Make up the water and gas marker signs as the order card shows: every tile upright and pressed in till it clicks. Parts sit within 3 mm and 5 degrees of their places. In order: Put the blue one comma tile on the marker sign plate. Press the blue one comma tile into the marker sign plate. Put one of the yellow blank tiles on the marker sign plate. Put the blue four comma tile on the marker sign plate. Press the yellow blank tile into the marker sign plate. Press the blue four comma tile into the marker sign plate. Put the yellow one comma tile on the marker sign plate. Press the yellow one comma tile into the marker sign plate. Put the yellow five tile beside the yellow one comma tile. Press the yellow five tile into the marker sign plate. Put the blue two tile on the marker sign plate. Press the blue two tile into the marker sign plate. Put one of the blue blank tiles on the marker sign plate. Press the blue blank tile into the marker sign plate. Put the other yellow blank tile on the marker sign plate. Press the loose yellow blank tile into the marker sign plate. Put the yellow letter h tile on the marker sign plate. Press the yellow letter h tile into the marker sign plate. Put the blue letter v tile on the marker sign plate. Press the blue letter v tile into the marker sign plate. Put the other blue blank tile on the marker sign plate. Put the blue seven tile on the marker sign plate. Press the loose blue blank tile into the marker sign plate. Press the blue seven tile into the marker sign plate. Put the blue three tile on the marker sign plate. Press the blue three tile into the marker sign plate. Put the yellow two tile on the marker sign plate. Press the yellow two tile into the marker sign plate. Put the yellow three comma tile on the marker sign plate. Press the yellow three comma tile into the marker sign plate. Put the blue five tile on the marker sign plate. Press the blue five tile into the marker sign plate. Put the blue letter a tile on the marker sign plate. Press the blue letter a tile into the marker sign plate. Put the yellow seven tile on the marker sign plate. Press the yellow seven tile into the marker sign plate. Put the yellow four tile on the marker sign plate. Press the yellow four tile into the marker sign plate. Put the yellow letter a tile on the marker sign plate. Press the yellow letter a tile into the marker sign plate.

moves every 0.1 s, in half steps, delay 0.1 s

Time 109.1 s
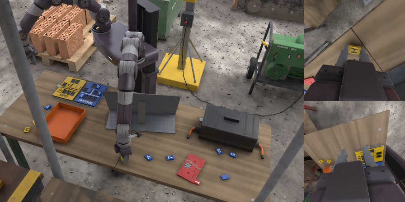C543 R333767604500600500537500593050e379669634 L481809469499600500458500591037e485701517

L453460534500506498500
L432458545500510500500
L412460559502512500500
L397462570502516500500
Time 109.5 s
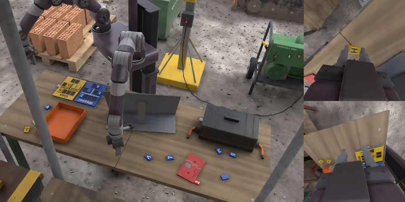C543 R333767604500600500537500593050e379669634 L469801477500600499463501593037e479691520

L390466574502518500500
L389472578502518500500
L388480580502518500500
L390488582501518502500
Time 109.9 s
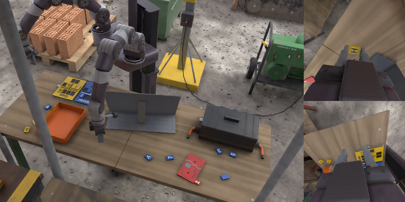C543 R333767604500600500537500593050e379669634 L446795492501600499475501597037e464681529

L393492587501518502500
L397494593501518502500
L404492600500516500500
L413492606500516500500
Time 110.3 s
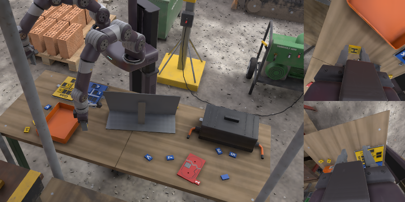C543 R333767604500600500537500593050e379669634 L424794511500600500487500599037e450677539

Re498504500 L425490616502518500500e442480562
L437488623501518502500
L447492627501518502500
L450498630502518500500
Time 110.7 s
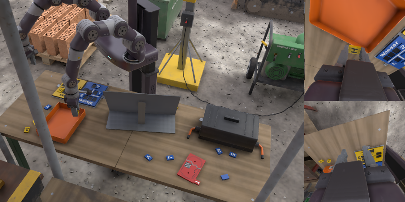C543 R333767604500600500537500593050e379669634 L409792535500600499500501600037e438673553

L450504630502518500500
L451514628502518500500
L449522626502518500500
L450526624502518500500
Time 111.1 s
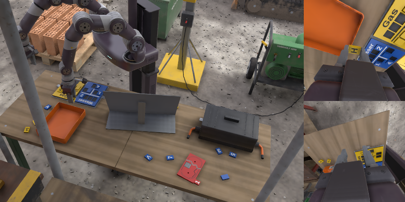C543 R333767604500600500537500593050e379669634 L399794562500600499513501599037e429672571

L452528616502518500500
L454530604503516503500
L462530588503514503500
L469528571502512500500
